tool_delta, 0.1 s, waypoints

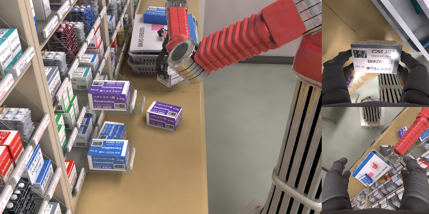R 155 287 1285, 0 100 0, -76 0 -65, 126, tips 18 -74 147, 18 74 147, -18 74 147, -18 -74 147. L 44 711 1245, -2 100 -2, 77 3 64, 99, tips 18 59 148, 18 -56 147, -18 -56 147, -18 58 147. Camera 806, 0 58 81, 100 1 0

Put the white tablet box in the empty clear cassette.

R500501452500500500500 L501498452500500500486t500495501i500513501m500512501r500485501
